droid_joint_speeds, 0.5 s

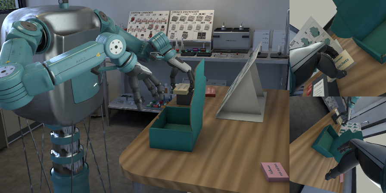R joints 64 60 -51 119 81 -65 -33, 479 -202 204, 33 -7 -94, 20 98 0, 92, tips 15 -7 125, 21 100 126, 4 100 125. L joints 42 47 -42 127 31 -90 55, 471 222 123, 0 0 -100, -100 -3 0, 53, tips 15 -12 124, 21 -80 125, 4 -81 125. Torso joints 300. Base. Camera 830 -1115 539, -35 88 -31, 93 36 -5

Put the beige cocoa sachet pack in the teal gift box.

[0.00, 0.00, 0.00, 0.00, 0.00, 0.00, 0.00, 0.05, 0.000, 0.000, 0.000, 0.000, 0.000, 0.000, 0.000, 0.000, 0.000, 0.29, -0.74, -0.38, -0.33, -0.36, -0.35, 0.18, 0.60, 0.000, 0.000, 0.000, 0.000, 0.000, 0.000, 0.000, 0.000, 0.000, 0.001, 0.000, 0.000, 0.000]
